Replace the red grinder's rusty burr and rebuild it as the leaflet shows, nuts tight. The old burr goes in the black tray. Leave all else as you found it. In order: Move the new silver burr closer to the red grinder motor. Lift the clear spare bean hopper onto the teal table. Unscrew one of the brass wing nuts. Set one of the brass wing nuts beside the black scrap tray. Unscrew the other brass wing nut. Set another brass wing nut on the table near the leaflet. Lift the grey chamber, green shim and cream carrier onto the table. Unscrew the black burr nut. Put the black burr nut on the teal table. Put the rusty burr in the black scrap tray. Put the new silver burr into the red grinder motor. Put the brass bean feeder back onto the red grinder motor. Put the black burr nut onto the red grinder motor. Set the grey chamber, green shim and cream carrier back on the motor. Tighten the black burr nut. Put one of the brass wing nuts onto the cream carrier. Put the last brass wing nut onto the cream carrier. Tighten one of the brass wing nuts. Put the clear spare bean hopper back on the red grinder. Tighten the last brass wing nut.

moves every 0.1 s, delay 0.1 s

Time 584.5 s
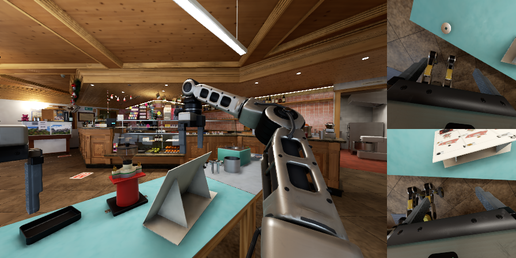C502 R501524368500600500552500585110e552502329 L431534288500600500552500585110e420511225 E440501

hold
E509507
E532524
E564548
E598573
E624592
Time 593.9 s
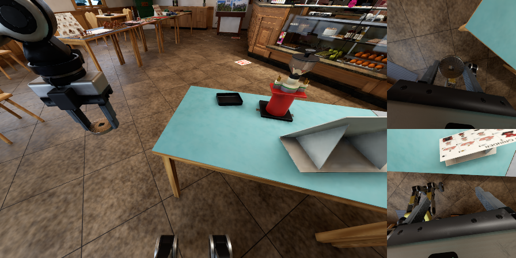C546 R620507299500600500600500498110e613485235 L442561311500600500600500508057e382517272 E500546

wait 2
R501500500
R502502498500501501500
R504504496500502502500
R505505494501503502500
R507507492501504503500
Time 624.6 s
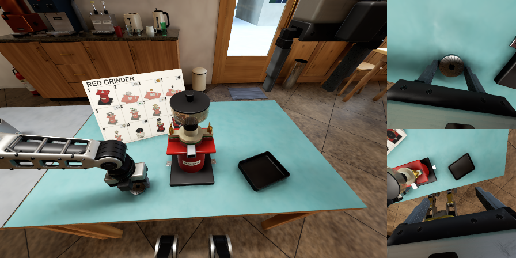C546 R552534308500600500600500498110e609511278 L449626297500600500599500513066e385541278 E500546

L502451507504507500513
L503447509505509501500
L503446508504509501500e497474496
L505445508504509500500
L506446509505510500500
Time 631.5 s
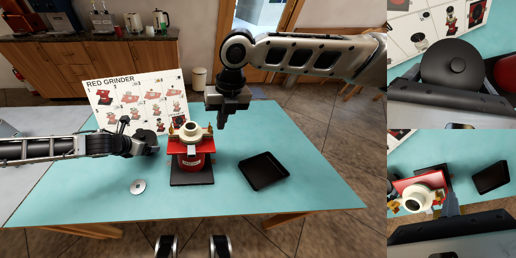C546 R523575323500600500600500503000e590521297 L452614337526576559591500460103e381542271 E500546

R495500500 L500500500500500500514
R490501501
R491501508
R493500515
R488500513
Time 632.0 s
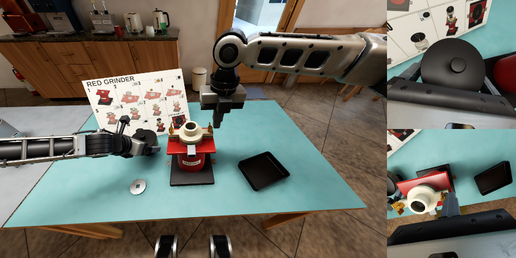C546 R519575325500600500600500503000e587521298 L452614337526576559591500460110e381542271 E500546

R482500506
R480500500e482496506
R479500496 L499499499
R486500488 L497491493
R494500482 L494481486
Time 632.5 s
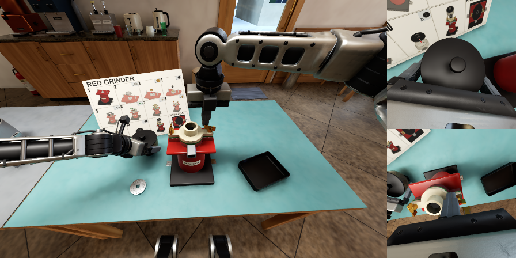C546 R510575326500600500600500503000e578520301 L451614337526576559591499459110e381542271 E500546

R500499479 L493469482
R504499480 L493461483e488482477
R512500487 L495465488e492485482
R519500494 L498475495e494489489
R521500500 L500487499e498495496
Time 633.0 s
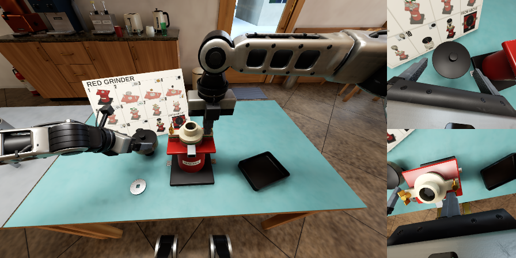C546 R513575318500600500600500503000e582520300 L448597329527576559591500460110e375535261 E500546

R520500505 L500496500
R513500512
R506500518
R500501521
R496500520
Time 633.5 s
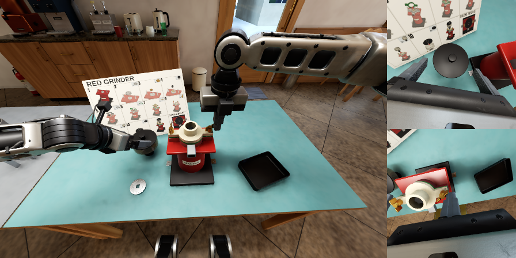C546 R520575323500600500600500503000e588521298 L448595329526576559591500460110e374534260 E500546

R488500513
R482500506e481496507
R479500500
R480500496 L500500500
R486500488
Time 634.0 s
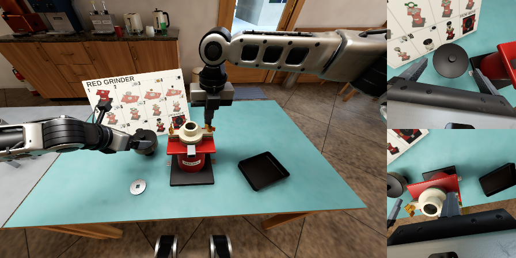C546 R512575328500600500600500503000e580520301 L448595329526576559591500460110e374534260 E500546

R494500482
R500500479
R504500480
R512500486
R518500494
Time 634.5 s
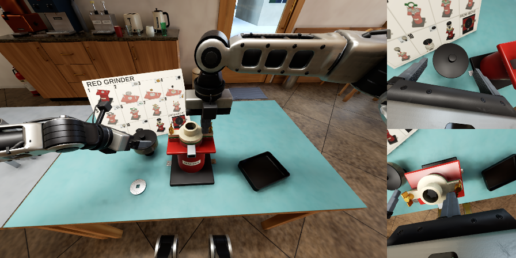C546 R511575318500600500600500503000e580520301 L448595329526576559591500459110e374534260 E500546

R521500500
R520500504
R514500512
R506500519
R500500521e493498503
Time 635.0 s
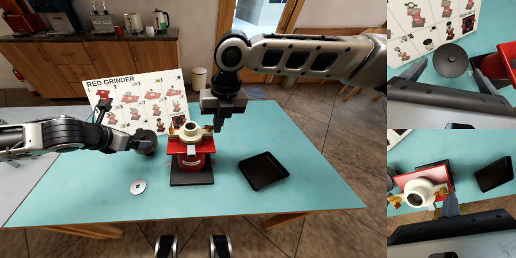C546 R520575321500600500600500503000e588521298 L448595329526576559591500460110e374534260 E500546

R496500520
R488500513
R482500506
R479500500
R479500496
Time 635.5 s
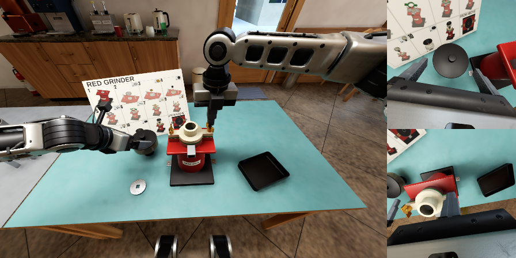C546 R514575328500600500600500503000e582521300 L448595329526576559591500460110e374534260 E500546

R486500488
R494500481
R501500479
R505500480
R511500487e512496495
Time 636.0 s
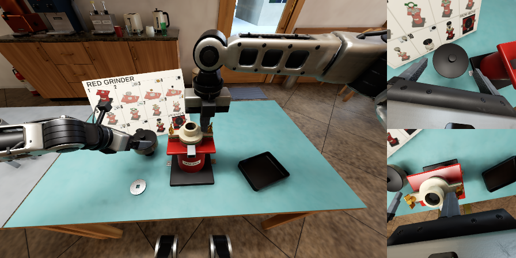C546 R510575320500600500600500503000e579521301 L448595329526576559591500459110e374534260 E500546

R518500494
R521500500
R520500505
R513500512
R506500518
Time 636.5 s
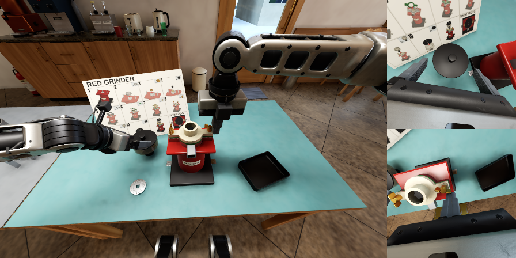C546 R519575319500600500600500503000e587520298 L448595329526576559591500459110e374534260 E500546

R500500521
R496500520
R488500513
R482500506
R479500500
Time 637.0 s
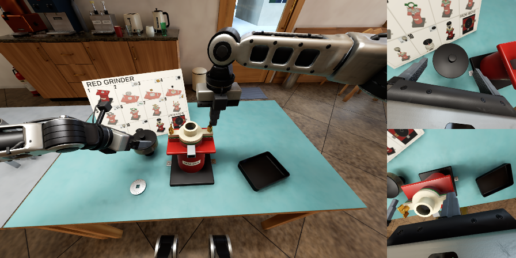C546 R517575328500600500600500503000e584521300 L448595329526576559591500460110e374534260 E500546

R479500496
R486500488
R494500482e500495499
R501500479
R505500479
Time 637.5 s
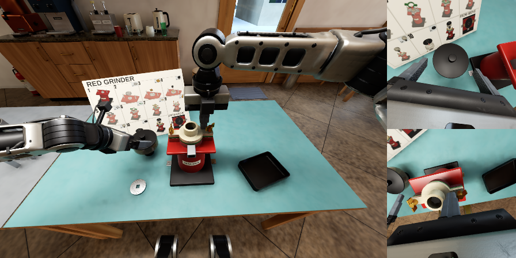C546 R509575322500600500600500503000e578520302 L448595329526576559591500459110e374534260 E500546

R511500487
R518500495
R521500500
R520500504
R514500512
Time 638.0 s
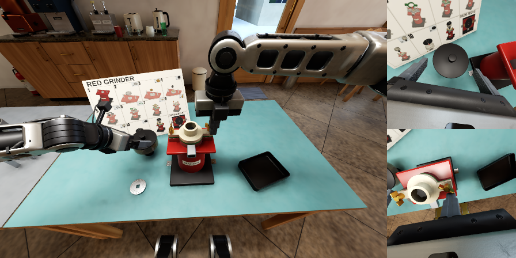C546 R517575318500600500600500503000e586520299 L448595329526576559591500459110e374534260 E500546

R506500518
R500500521
R497499520
R497492512
R498485503
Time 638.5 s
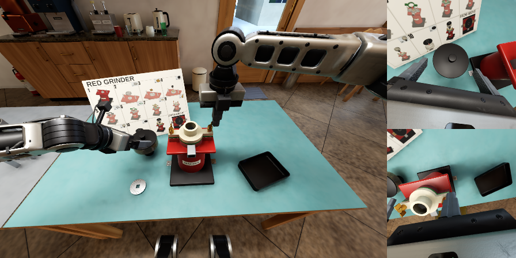C546 R519575327500600500600500503000e586521299 L448595329526576559591500460110e374534260 E500546

R491487491
R485493484e491491502
R489497487
R496499495
hold
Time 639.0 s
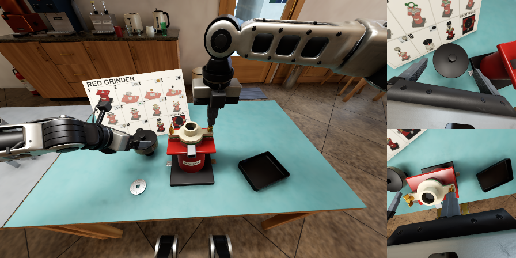C546 R515570323500600500600500503000e583518299 L448595329526576559591500460110e374534260 E500546

hold
R500500500500505500530
R500500500500510500500
R500500500500511500500
R500501500500510500500
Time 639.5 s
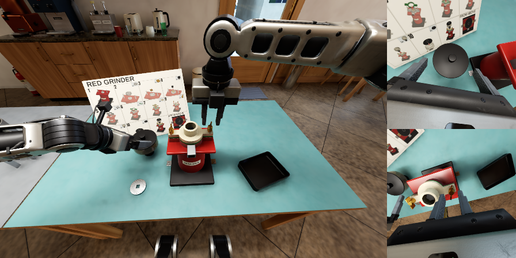C546 R515570323500600500600500494030e583517299 L448595329526576559591500460110e374534260 E500546

R500507500500506500500
R500513500
R500516500
R500514500
R501508500
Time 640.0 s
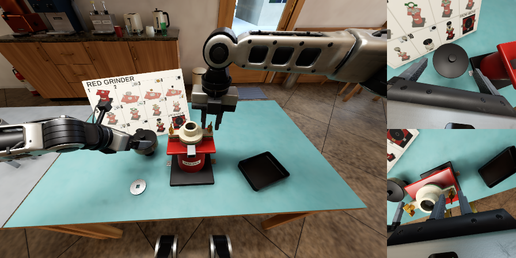C546 R515576323500600500599500486030e583520300 L448595329526576559591500460110e374534260 E500546

hold
R500500500
hold
R499500500500501500470
hold
hold
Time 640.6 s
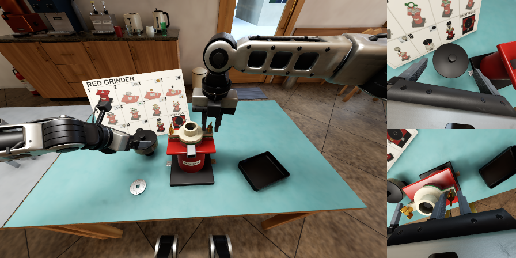C546 R515577323500600500599500486015e583521300 L448595329526576559591500460110e374534260 E500546

hold
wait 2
R500500500500477500500 L500491500496497502460
R500500500500455500500e500501500 L500481499491493504460
R500500500500447500500 L503477498487492504460
R500498500500450500500 L506478496486491504460
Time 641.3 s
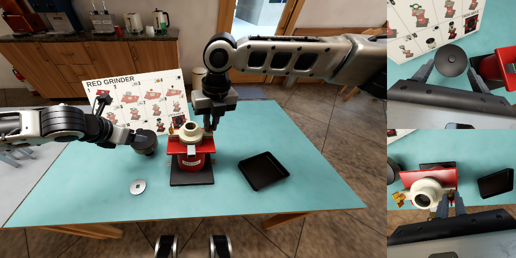C546 R515577323500600500596500528015e583521300 L448590329520582553594500466070e375532262 E500546

R500491500500469500500 L510479496486491504460
R502483498 L513481496486491504460
R511483488500502500500 L516484496486491503500
R522487476500507500500 L520487495486491503500
R531493468500510500500 L524488494486491502500
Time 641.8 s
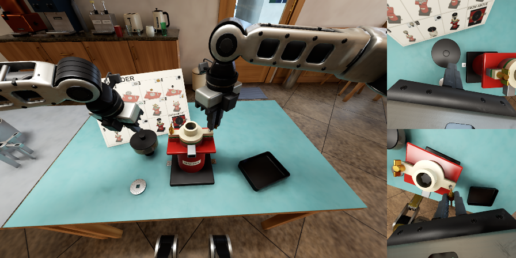C546 R518571319500600500581500559015e585520299 L455579326507595532598499482000e384524277 E500546

R535499463499510500500e537496478 L527490494486491502500e531486529
R536507461499511499500 L530493494485491501500e533486528
R534515462499512500500 L533495494486492501500
R530527467499513500500 L530497495488493500500
R525537473499514500500 L524499496491494500500
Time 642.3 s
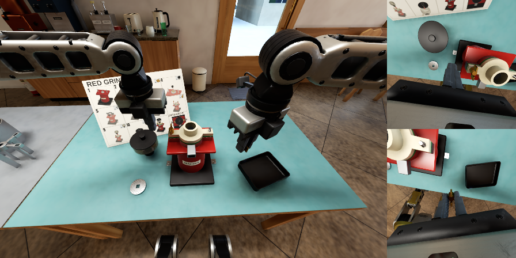C546 R536574299500600500591500541015e605520286 L471575323500600506600500498000e401517293 E500546

R516545482500513500500 L513500498
R509550490500512500500 L504500499499499499500
R503552495500511500500
R501552498500510500500e496522503
R500553500500510500500
